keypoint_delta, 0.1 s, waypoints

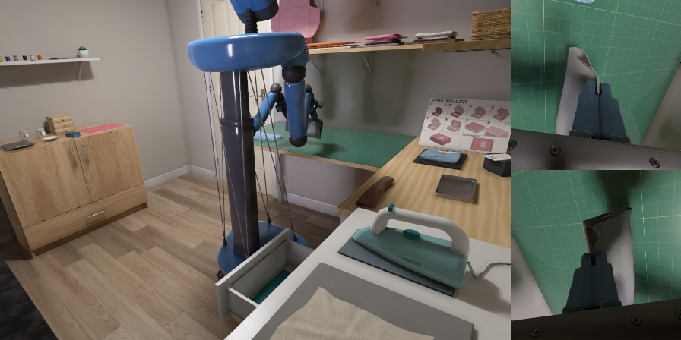R 357 405 1899, 34 86 38, -57 51 -64, 3. L 194 405 2046, 34 86 38, 57 -51 64, 4. Base. Camera 1380, -2 36 93, 100 6 0

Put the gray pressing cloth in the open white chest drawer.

R500501500497503497502498503 L500500500502498502497503497 B500500500
